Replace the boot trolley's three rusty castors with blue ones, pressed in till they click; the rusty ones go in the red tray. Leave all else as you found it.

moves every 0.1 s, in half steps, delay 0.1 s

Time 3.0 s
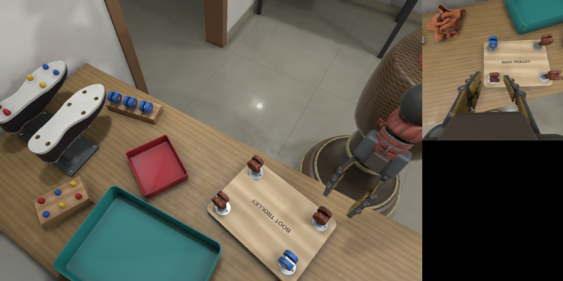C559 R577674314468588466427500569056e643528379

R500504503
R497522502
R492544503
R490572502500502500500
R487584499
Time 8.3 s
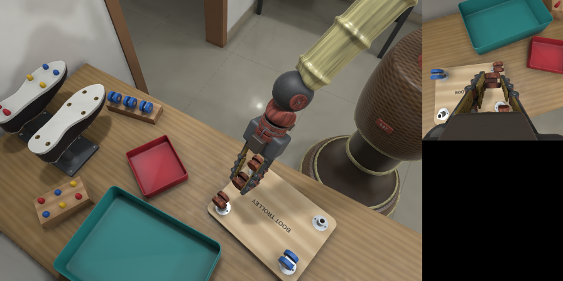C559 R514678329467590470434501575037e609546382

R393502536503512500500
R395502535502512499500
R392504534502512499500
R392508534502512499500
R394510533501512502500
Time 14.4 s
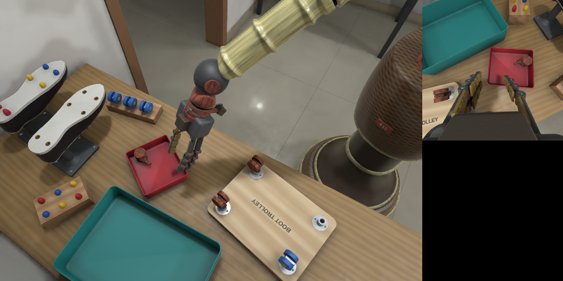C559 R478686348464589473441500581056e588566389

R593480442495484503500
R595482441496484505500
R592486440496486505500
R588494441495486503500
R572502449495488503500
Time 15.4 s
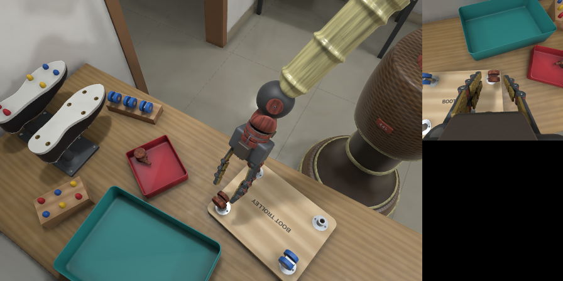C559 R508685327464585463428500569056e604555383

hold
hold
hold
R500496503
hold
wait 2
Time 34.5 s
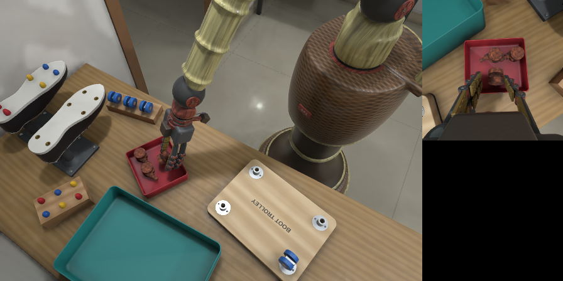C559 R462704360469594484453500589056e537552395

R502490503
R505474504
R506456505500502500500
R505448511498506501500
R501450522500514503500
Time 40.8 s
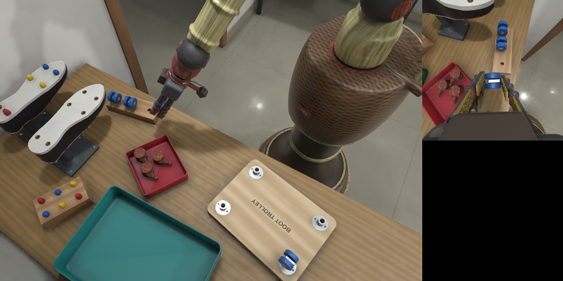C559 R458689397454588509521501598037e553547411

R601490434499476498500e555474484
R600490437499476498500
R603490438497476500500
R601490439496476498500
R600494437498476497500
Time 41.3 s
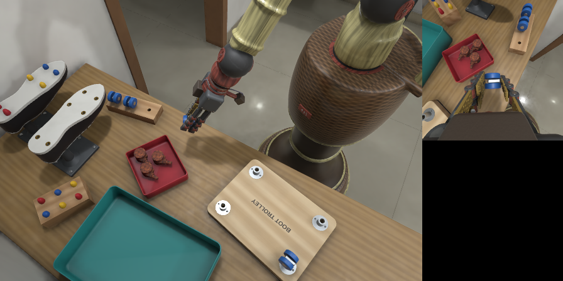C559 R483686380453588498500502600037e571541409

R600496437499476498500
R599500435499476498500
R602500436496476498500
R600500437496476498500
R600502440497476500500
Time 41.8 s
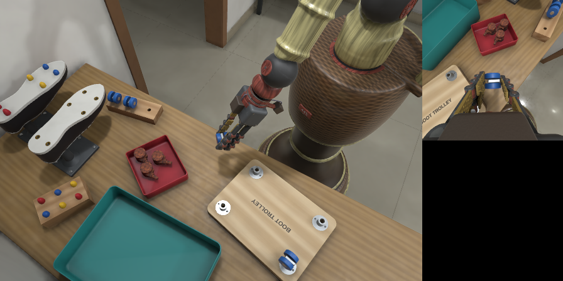C559 R508686363455589488480503598037e587540409

R598508441499476498500
R592512443498478497500
R569518456498482497500
R544520472497486500500
R522512489e501514494
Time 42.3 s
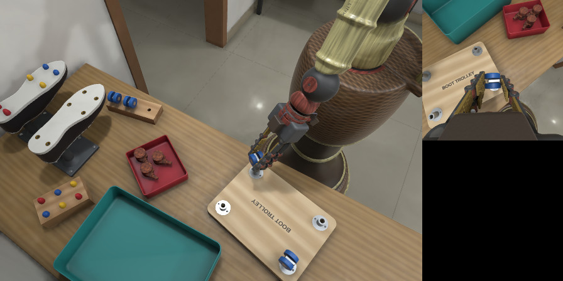C559 R531689348458588479462504592037e598542410

hold
R501496502499500498500
hold
hold
hold
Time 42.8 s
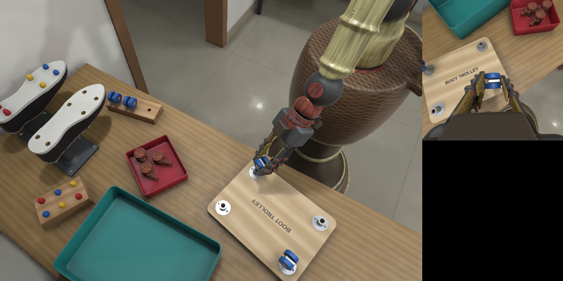C559 R534691346460589477459505591037e598544409

hold
R499496506
R499494506
hold
R501496504
hold
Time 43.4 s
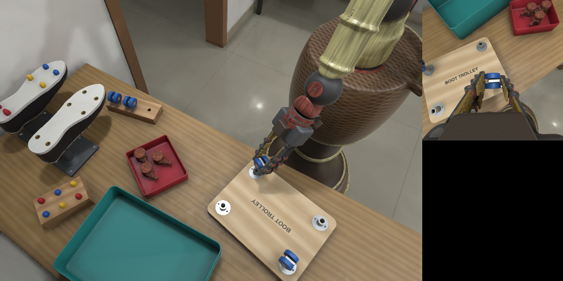C559 R533691347460588477459505591037e598543409

hold
R499502506
R499508508
R499514508501500502500
R501514504
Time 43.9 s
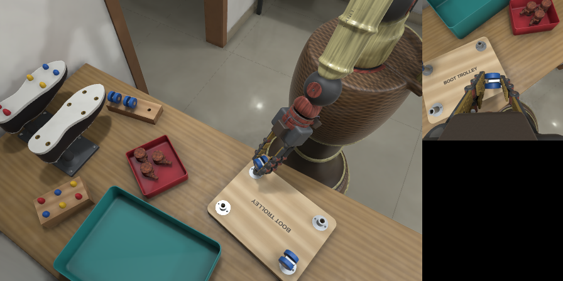C559 R533693348460589477459505591037e598545410

R502514503
R502512503
hold
hold
hold
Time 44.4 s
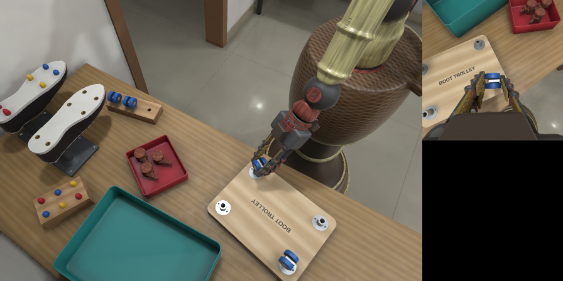C559 R533695348458588477459504591037e598549410

R505514504
R505528504
R506536505
R507530507e490524490
R509530509e489518488
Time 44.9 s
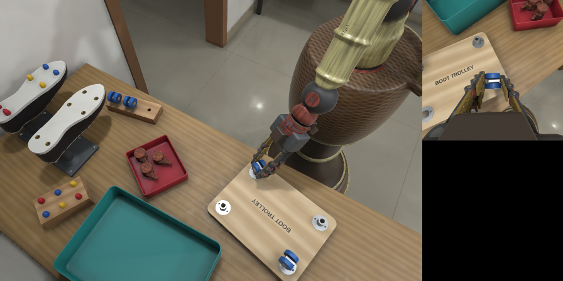C559 R533699348458588478459503591037e598552410

Re491516494
hold
hold
hold
R505506507
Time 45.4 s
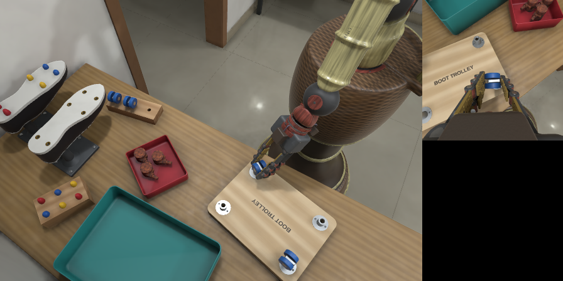C559 R533700347457588478459502591037e597552408

R502490503
R501488502
hold
hold
R502492503
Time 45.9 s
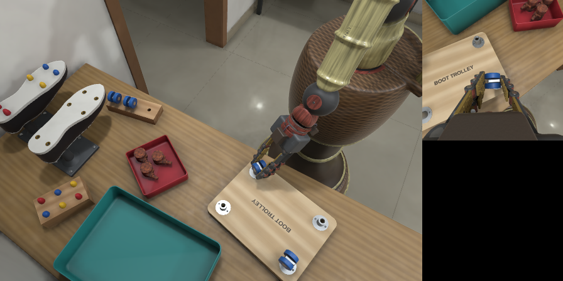C559 R533699347458588479459502591037e597551408

hold
hold
R501496504500500500500
hold
hold
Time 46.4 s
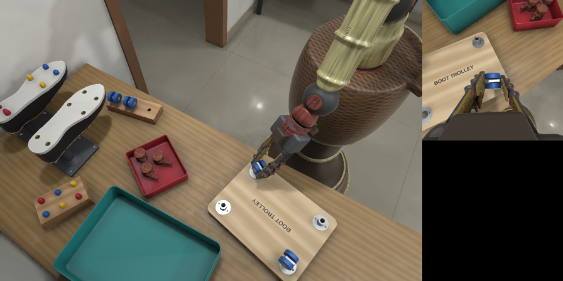C559 R533699347457588479459501591037e597551408

hold
R501494502500500500519
hold
hold
hold
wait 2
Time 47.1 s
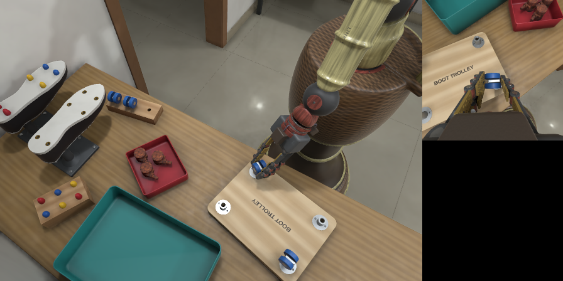C559 R533699347457588479459502591044e597551408

hold
hold
hold
R503480505497500495500
R507456507
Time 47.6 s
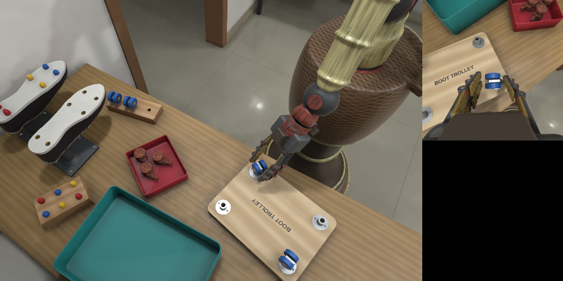C559 R533698348458588479459503591056e597550408

R502440510496502498500
R494442516500506500500
R469448532500512500500
R437456546503516500500
R414468558503520500500
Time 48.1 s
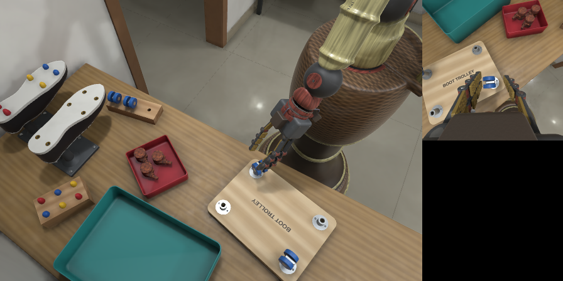C559 R530686352458588479464504593056e598540411

R406476564501522502500
R404482565501522502500
R404486565501522502500
R400490563502522503500
R400492563502522503500
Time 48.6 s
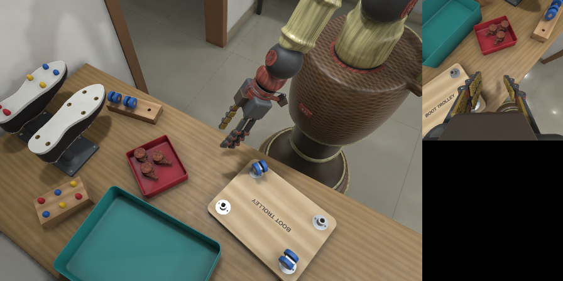C559 R503681369455588489483503599056e585535411

R400494563502522503500
R400496563502522503500
R400498563501522502500
R400498563501522502500
R400500563502522503500
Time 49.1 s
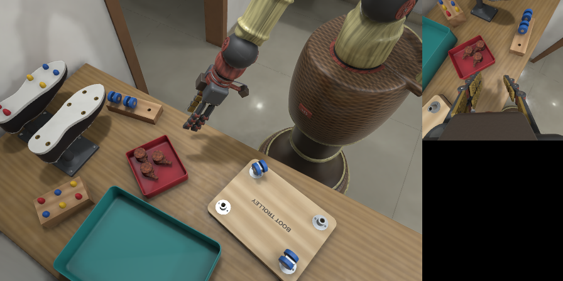C559 R477681385453588499502503600056e568537411

R402502562504522502500
R402504559502522503500
R402506559502522503500
R400508560502522503500
R402508559501522502500
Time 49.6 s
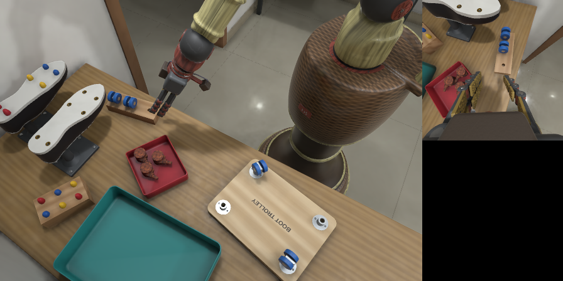C559 R452683400453588510521501598056e551544413

R405512557501520502500
R410514553502520503500
R428516543502516503500
R451516527502512503500
R476510514
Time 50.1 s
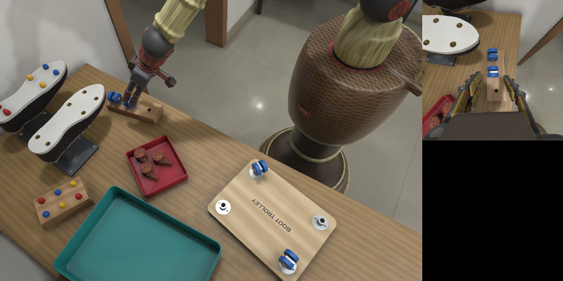C559 R431688412455588518536500593056e536554415

hold
hold
hold
hold
hold
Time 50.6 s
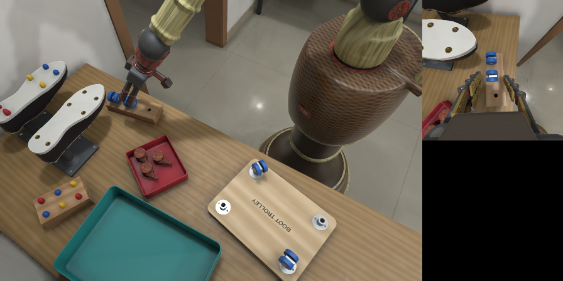C559 R430688413454587518537500593056e536555415

R503498498
R504496495
hold
R503496498
hold
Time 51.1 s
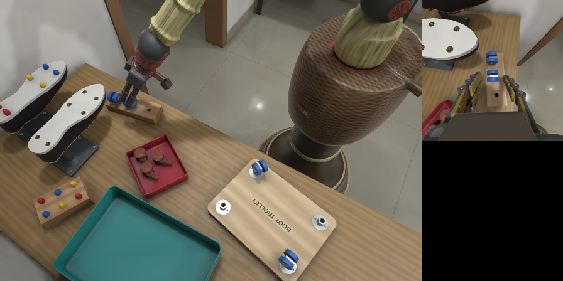C559 R430689412454587518537500593056e536555415

hold
R493514505
R486532508
R482552510
R482554505
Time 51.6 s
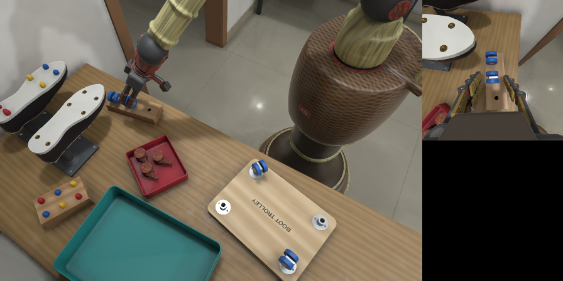C559 R427695414454587518537500593056e532560415

R489546505
R495528503
R500510503
R503500500
hold
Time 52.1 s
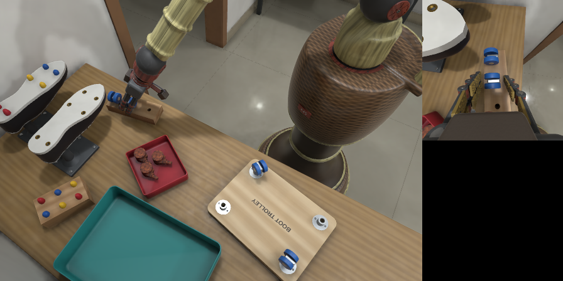C559 R425703414454587518537500593056e529567415

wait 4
R503494500
hold
hold
hold
R503496500500500500460
R503496500498500501460
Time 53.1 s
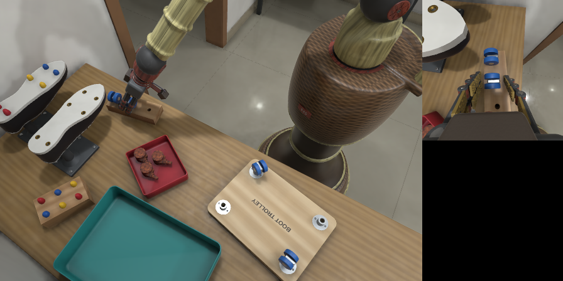C559 R425703415454587518537500593056e529567415

R504496499498500501460
R504496499
R503496498500500500460
R502496499500500500460
R503496500500500500490
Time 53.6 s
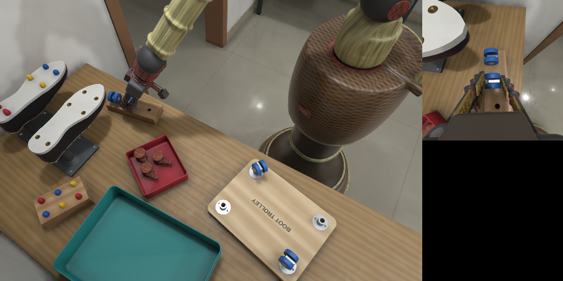C559 R425703414454587518537501593038e529566415

R503496500500500500490
R503496500500500500490
hold
R503494500
R503478500
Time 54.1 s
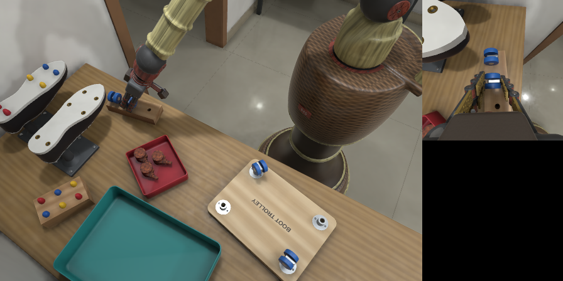C559 R425703415454587518537500593037e529566415

R503460498
R510450493500498500500
R520454483500494500500
R538460461500488500500
R556464437500484500500
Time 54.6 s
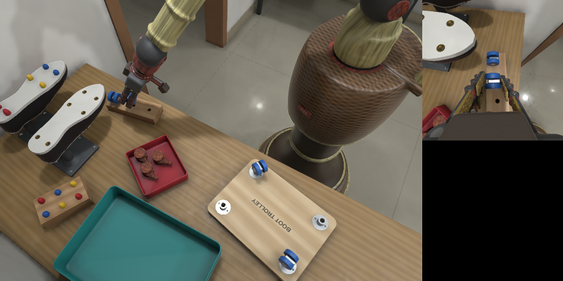C559 R429693411453587515533501595037e534558415

R572472418500482500500
R578478413500480500500
R580482412499478498500
R578486413497478500500
R579488410497478500500
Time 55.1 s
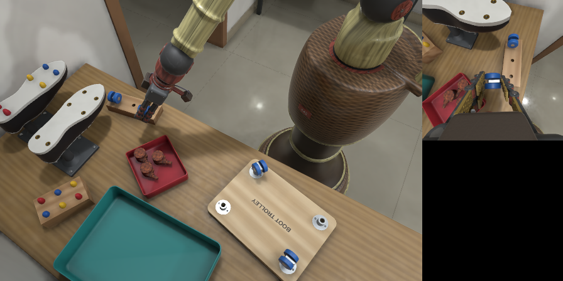C559 R447688389451587506515501599037e548550408

R582490411499478498500
R581490409499478498500
R579492410497478500500e535486470
R580492412497478500500e534486471
R580492412497478500500
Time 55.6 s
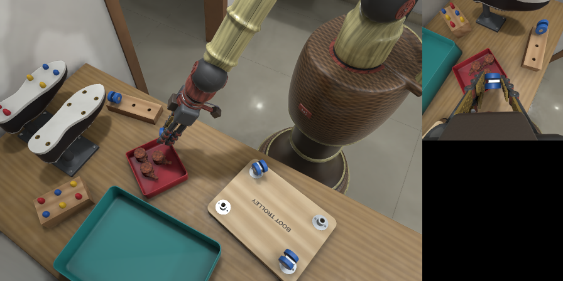C559 R467686366451587496496502600037e560546401

R580496412499478498500
R580496412497478500500
R580498412496478498500
R580500412496478498500
R578502413499478498500
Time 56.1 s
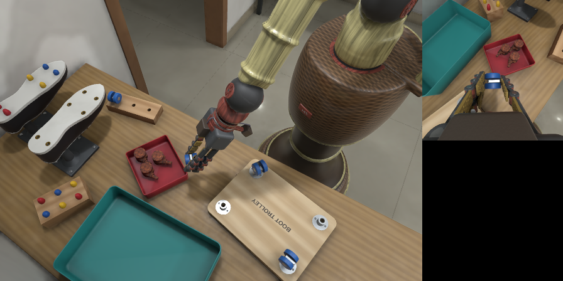C559 R487686343453587486477504597037e571545395

R578504413497478500500
R576506417497480500500
R571510423497480500500e516512464
R555514442497484500500
R535518463499488498500
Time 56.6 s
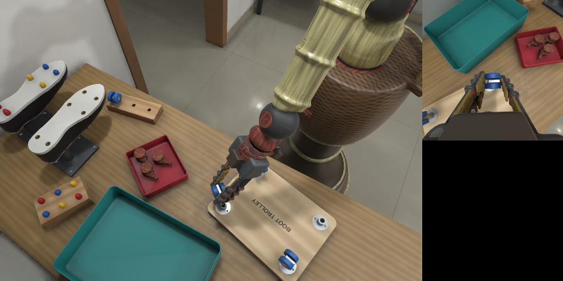C559 R504688323455587478462504592037e578547389

R518512485
hold
hold
hold
hold
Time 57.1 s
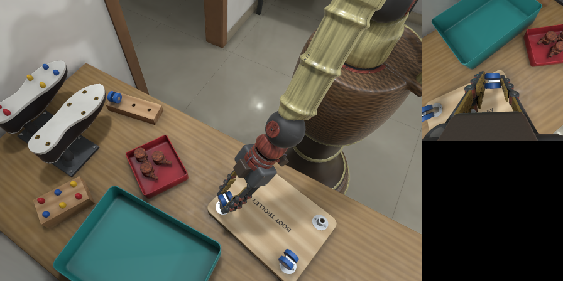C559 R507691320457587476459505591037e578549387

hold
R500498503
R498498504
hold
hold
hold
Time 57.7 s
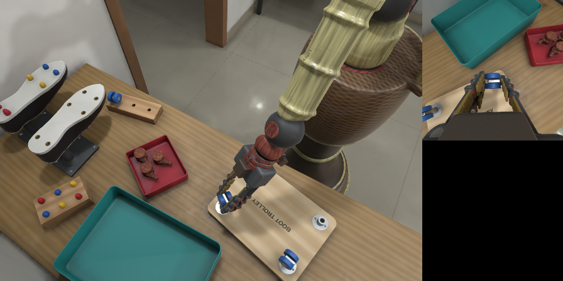C559 R506691320457587476459505591037e578549387

R500500503501500502500
R500508503502500503500
R500512503
R500512503501500502500
R500510503
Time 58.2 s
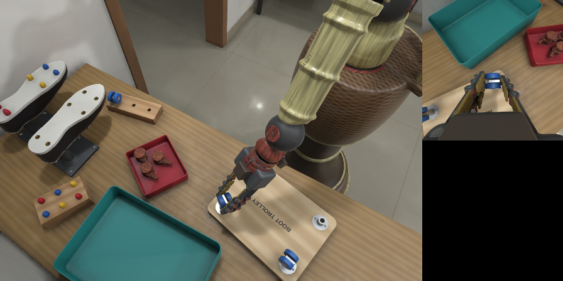C559 R506693320456587477459503591037e578551386

R502512503
R502506503
hold
hold
hold
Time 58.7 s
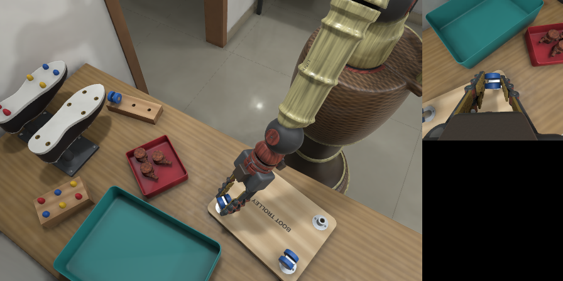C559 R506696320455587477459503591037e578554386

hold
R503510505
R503526505
R506540508
R507540510
R508536511
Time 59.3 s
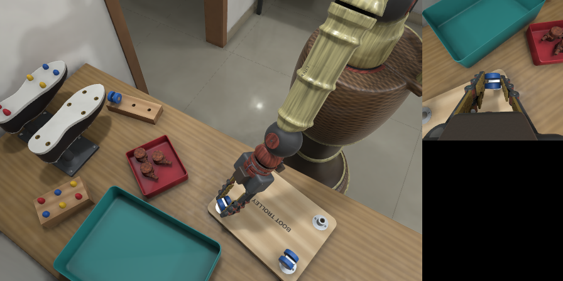C559 R506699320455586477458502591037e578558385

hold
hold
R505512507
R502490503
R502488503
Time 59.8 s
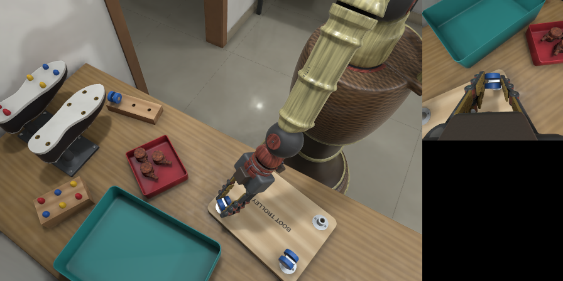C559 R506699319454586478459501591037e578558385

hold
hold
R503494505500500500500
hold
hold
hold
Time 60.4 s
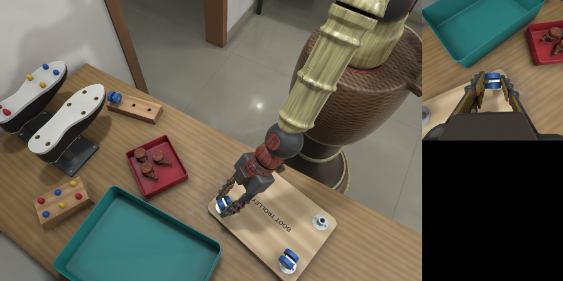C559 R506699320455586478459501591037e579557386

R502496503
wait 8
R501496502500500500510
hold
hold
hold
hold
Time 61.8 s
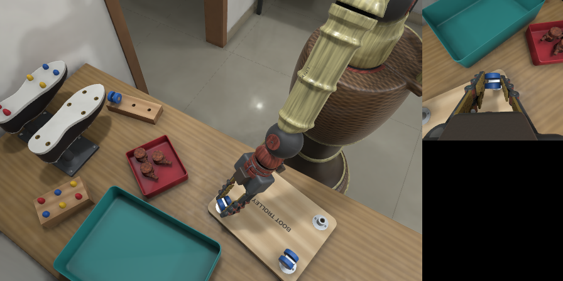C559 R506699319454586478459501591041e578558385

R501498504
hold
hold
R502486503499500498500
R506462505
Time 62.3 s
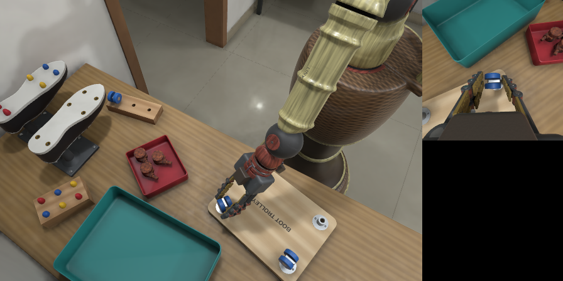C559 R506699320455586478459501591047e578558385

R507446510499498498500
R503446515
R489456530500494500500
R468464552500490500500
R447472574500486500500
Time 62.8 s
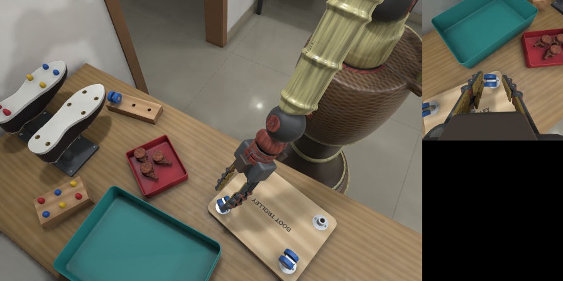C559 R504688325456587475454502589047e579546391

R434476588501484502500
R429482591501484502500
R428486592501484502500
R427490591501484502500
R427492591501484504500
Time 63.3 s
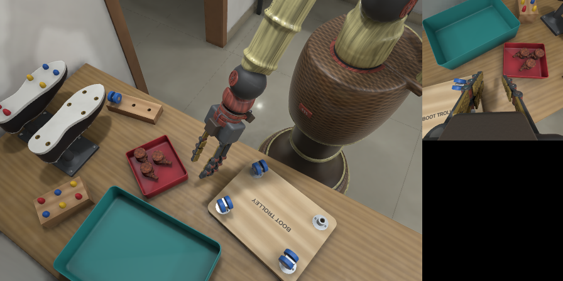C559 R488684346460586470443502582047e569540399

R427492591501484504500
R428492592501484502500e439502543
R427494591501484502500
R427496591500484503500
R426496589500484503500
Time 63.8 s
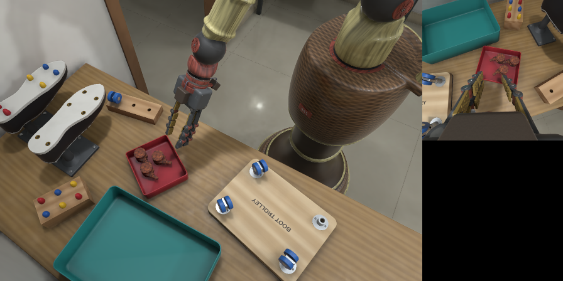C559 R470683369463586464431501572047e554538410

R426498589501484502500
R424498587501484502500
R426498586500484503500
R426498586500484503500
R428500585500484503500
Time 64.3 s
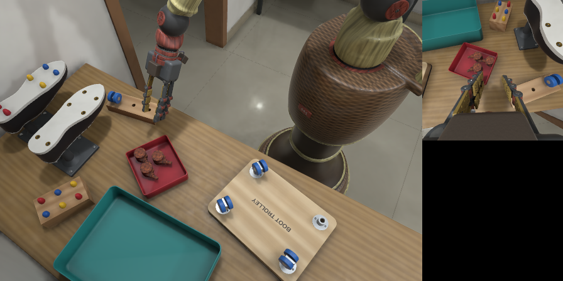C559 R448683394469585457420501560047e537544427

R427502583500484503500
R425502582500484503500
R423502581500484503500
R423504581500484503500
R425508577500484503500
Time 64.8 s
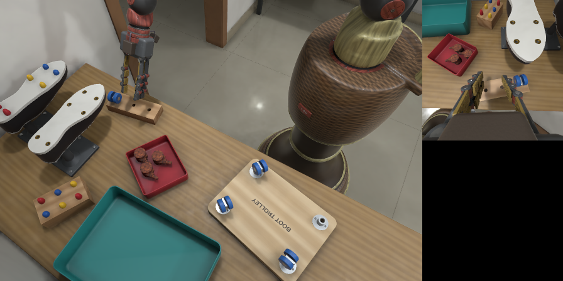C559 R430684413475584452412501548047e527554438

R425512570500486503500
R435514553500488503500
R452514529500492503500
R471510508500494503500
hold
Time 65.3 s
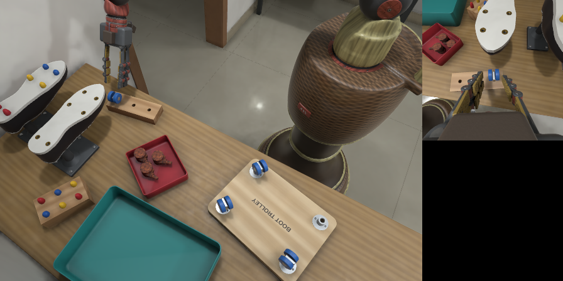C559 R413689427480584449407501537047e515573447

hold
hold
R503496500
hold
hold
